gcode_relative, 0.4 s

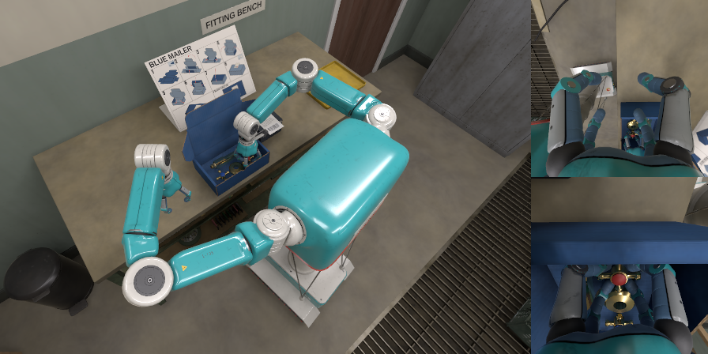R 379 39 855, 0 1 -100, -61 80 1, 30, tips 0 -24 122, 22 0 121, 0 20 121, -20 0 121. L 360 379 1019, 1 1 -100, 80 60 1, 68, tips 0 41 123, 40 0 123, 0 -40 123, -40 0 123. Base. Camera -107 496 1820, 33 -40 -85, -73 -69 3

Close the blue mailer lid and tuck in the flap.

T1 G91 G1 X-1.5 Y-3.2 Z71.6 A0.0 B0.0 C0.0 S81.8
T1 M100 (thumb) 0.0 -10.4 -0.8
T1 M100 (index) 10.0 0.0 -0.4
T1 M100 (middle) 0.0 9.2 -0.4
T1 M100 (ring) -11.3 0.0 -0.4
T2 G91 G1 X1.0 Y-7.9 Z-1.0 A0.0 B-0.2 C0.0 S68.7
